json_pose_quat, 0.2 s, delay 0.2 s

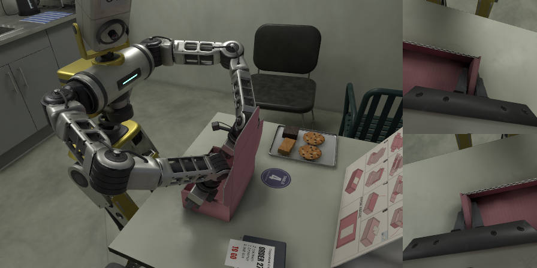R 367 -130 777, -47 -1 -88, -3 100 0, 9. L 366 109 777, -48 -2 -88, -2 100 -1, 13. Base. Camera 737 -702 1521, -39 72 -58, 89 45 -6
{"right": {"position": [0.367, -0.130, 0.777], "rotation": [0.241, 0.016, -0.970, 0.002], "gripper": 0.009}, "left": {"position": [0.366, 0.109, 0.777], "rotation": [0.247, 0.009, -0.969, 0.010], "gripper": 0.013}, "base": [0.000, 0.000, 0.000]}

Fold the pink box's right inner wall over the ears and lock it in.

{"right": {"position": [0.367, -0.132, 0.758], "rotation": [0.274, 0.010, -0.962, 0.001], "gripper": 0.024}, "left": {"position": [0.360, 0.113, 0.759], "rotation": [0.296, 0.009, -0.955, 0.004], "gripper": 0.012}}
